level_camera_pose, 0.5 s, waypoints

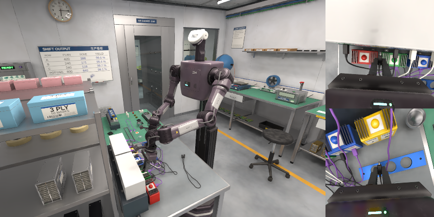R -123 714 1030, -24 97 -11, -22 6 97, 12. L -112 647 709, -24 97 -11, -44 0 90, 12. Base. Camera 790, -1 36 93, 100 2 0
R469678507476597489478506597012 L472662427476597489456500590012 B500500500

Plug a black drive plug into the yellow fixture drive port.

R459687502477597488457500590000 L472662427476597489456500590000
